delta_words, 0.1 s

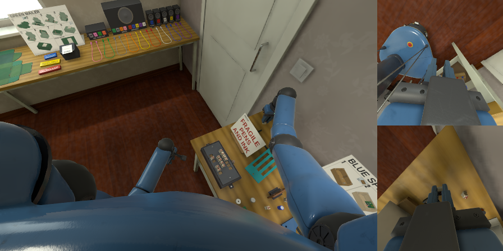R 463 758 485, 0 100 1, 100 0 -8, 13. L -108 889 282, 0 100 0, 51 0 86, 20. Base. Camera 1586, 0 86 51, 100 0 0

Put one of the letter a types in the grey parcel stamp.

R left 3 up 18 near 12 cw 3 close 2 L right 0 B500500500
